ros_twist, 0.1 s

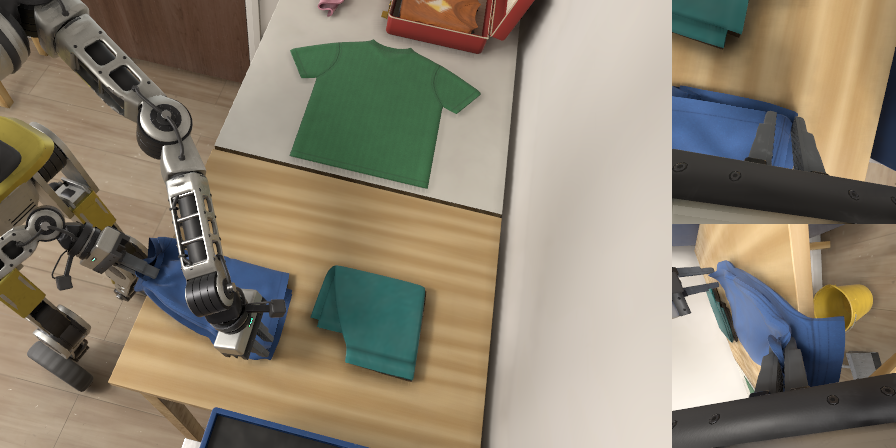R 344 31 826, 80 23 -56, -51 -23 -83, 4. L 619 24 836, 38 11 -92, 28 -96 0, 19. Base. Camera 823 -217 1836, -19 47 -86, 87 50 8

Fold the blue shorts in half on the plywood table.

right_twist: {linear: {x: 0.000, y: 0.000, z: 0.000}, angular: {x: 0.00, y: 0.00, z: 0.00}}
right_gripper: {position: 0.000}
left_twist: {linear: {x: 0.000, y: 0.000, z: 0.000}, angular: {x: 0.00, y: 0.00, z: 0.00}}
left_gripper: {position: 0.028}
cmd_vel: {linear: {x: 0.000, y: 0.000}, angular: {z: 0.00}}
